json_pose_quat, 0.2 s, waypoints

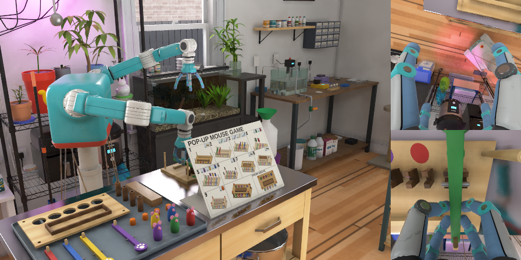R 474 -260 984, -4 5 -100, -98 18 5, 20, tips 0 -18 122, 16 0 122, 0 16 123, -18 0 123. L 542 95 1266, 0 0 -100, 0 -100 0, 126, tips 0 73 123, 73 0 123, 0 -73 123, -73 0 123. Base. Camera 351 -1855 1625, 11 95 -29, 99 -12 -2
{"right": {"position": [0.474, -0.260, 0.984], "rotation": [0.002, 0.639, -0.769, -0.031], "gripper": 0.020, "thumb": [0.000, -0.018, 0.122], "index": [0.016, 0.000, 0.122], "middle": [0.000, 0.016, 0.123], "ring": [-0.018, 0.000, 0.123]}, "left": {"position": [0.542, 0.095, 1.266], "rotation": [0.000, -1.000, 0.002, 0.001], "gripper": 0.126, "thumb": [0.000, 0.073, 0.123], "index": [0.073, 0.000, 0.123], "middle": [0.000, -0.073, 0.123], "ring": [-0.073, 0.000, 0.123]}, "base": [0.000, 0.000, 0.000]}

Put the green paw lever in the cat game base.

{"right": {"position": [0.474, -0.260, 0.976], "rotation": [0.002, 0.638, -0.769, -0.045], "gripper": 0.005, "thumb": [0.000, -0.005, 0.117], "index": [-0.001, -0.001, 0.113], "middle": [0.000, -0.002, 0.112], "ring": [0.000, -0.001, 0.114]}}
